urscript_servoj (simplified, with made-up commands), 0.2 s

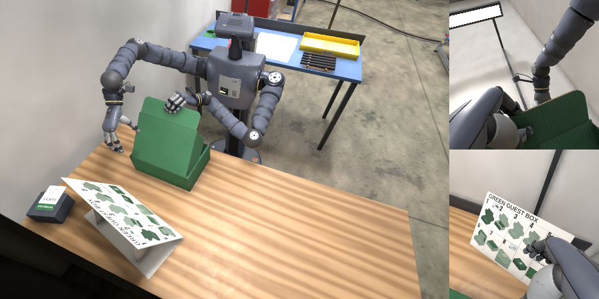R joints -52 145 57 67 122 -54 35, 687 -211 318, -3 38 -93, 100 -6 -5, 90, tips 15 -6 124, 21 100 126, 4 99 125, -13 100 121, -27 97 106. L joints 70 2 -81 119 -35 -85 81, 472 -167 324, 86 -43 -27, -29 3 -96, 0, tips 15 -37 123, 18 -51 125, 4 -49 124, -13 -47 121, -29 -50 109. Torso joints 605. Base. Camera 1107 331 962, -61 -21 -76, -36 93 2
right: servoj([-0.9135, 2.5283, 0.9927, 1.1695, 2.1221, -0.9478, 0.6130])
right: rq_move(15)
right: set_thumb([0.015, -0.006, 0.124])
right: set_index([0.021, 0.100, 0.126])
right: set_middle([0.004, 0.099, 0.125])
right: set_ring([-0.013, 0.100, 0.121])
right: set_little([-0.027, 0.097, 0.106])
left: servoj([1.2157, 0.0330, -1.4176, 2.0743, -0.6067, -1.4763, 1.4105])
left: rq_move(255)
left: set_thumb([0.015, -0.037, 0.123])
left: set_index([0.018, -0.051, 0.125])
left: set_middle([0.004, -0.049, 0.124])
left: set_ring([-0.013, -0.047, 0.121])
left: set_little([-0.029, -0.050, 0.109])
set_torso([0.605])
set_base([0.000, 0.000, 0.0000])

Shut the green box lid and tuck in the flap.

right: servoj([-0.9156, 2.5300, 0.9924, 1.1679, 2.1220, -0.9466, 0.6128])
right: rq_move(14)
right: set_thumb([0.015, -0.007, 0.124])
right: set_little([-0.028, 0.099, 0.105])
left: servoj([1.1984, 0.0436, -1.4603, 2.0682, -0.6892, -1.4671, 1.4478])
left: set_thumb([0.017, -0.065, 0.109])
left: set_index([0.020, -0.035, 0.117])
left: set_middle([0.005, -0.043, 0.120])
left: set_ring([-0.012, -0.044, 0.119])
left: set_little([-0.028, -0.048, 0.109])
set_base([0.000, 0.000, 0.0003])
